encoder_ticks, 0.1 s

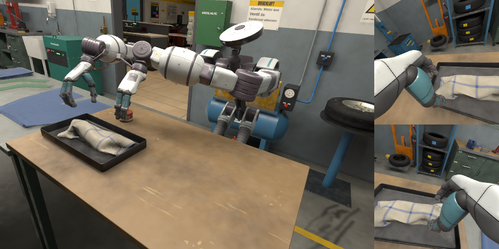R joints 140 56 -94 79 86 -60 44, 935 -380 158, 5 31 -95, 98 -21 -1, 67, tips 21 15 153, 30 101 154, 6 102 154. L joints 133 4 -81 72 53 -97 98, 901 -172 156, 12 -15 -98, -85 -53 -2, 67, tips 21 -14 153, 30 -101 154, 6 -102 154. Torso joints 268. Base. Camera 1481 464 515, -78 -45 -43, -53 85 7
3646,2683,979,2952,3031,1367,2550,67,21,15,153,30,101,154,6,102,154,3559,2094,1131,2872,2653,947,3166,67,21,-14,153,30,-101,154,6,-102,154,268,0,0,2048

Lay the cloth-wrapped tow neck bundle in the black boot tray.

done
